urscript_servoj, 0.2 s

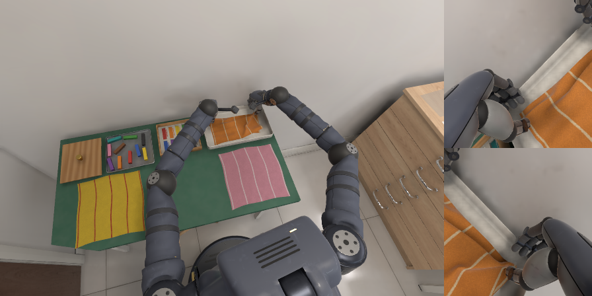R joints 77 39 -72 70 -115 61 -160, 712 -256 54, 0 0 -100, 98 20 0, 24, tips 15 28 124, 21 66 125, 4 67 125, -13 67 121, -28 69 109. L joints 78 -1 -69 49 48 -66 34, 717 -55 54, 0 0 -100, -96 26 0, 23, tips 15 -28 125, 21 -66 125, 4 -66 125, -13 -67 122, -28 -68 109. Torso joints 535. Base. Camera 110 106 924, 45 -16 -88, -28 -96 3
servoj([1.3471, 0.6891, -1.2531, 1.2252, -2.0000, 1.0622, -2.7986]) # right
rq_move(191) # right
set_thumb([0.015, 0.028, 0.124]) # right
set_index([0.021, 0.066, 0.125]) # right
set_middle([0.004, 0.067, 0.125]) # right
set_ring([-0.013, 0.067, 0.121]) # right
set_little([-0.028, 0.069, 0.109]) # right
servoj([1.3684, -0.0231, -1.2058, 0.8514, 0.8292, -1.1551, 0.5937]) # left
rq_move(194) # left
set_thumb([0.015, -0.028, 0.125]) # left
set_index([0.021, -0.066, 0.125]) # left
set_middle([0.004, -0.066, 0.125]) # left
set_ring([-0.013, -0.067, 0.122]) # left
set_little([-0.028, -0.068, 0.109]) # left
set_torso([0.535])
set_base([0.000, 0.000, 0.0000])

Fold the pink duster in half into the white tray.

servoj([1.3658, 0.7018, -1.2486, 1.2511, -1.9929, 1.0898, -2.7895]) # right
rq_move(181) # right
set_thumb([0.015, 0.025, 0.124]) # right
set_index([0.021, 0.068, 0.125]) # right
set_middle([0.004, 0.068, 0.125]) # right
set_ring([-0.013, 0.068, 0.121]) # right
set_little([-0.028, 0.070, 0.109]) # right
servoj([1.3827, -0.0133, -1.1967, 0.8835, 0.8327, -1.1884, 0.6036]) # left
rq_move(182) # left
set_thumb([0.015, -0.025, 0.125]) # left
set_index([0.021, -0.069, 0.125]) # left
set_middle([0.004, -0.068, 0.125]) # left
set_ring([-0.013, -0.069, 0.122]) # left
set_little([-0.028, -0.071, 0.109]) # left
set_base([0.000, 0.000, -0.0002])
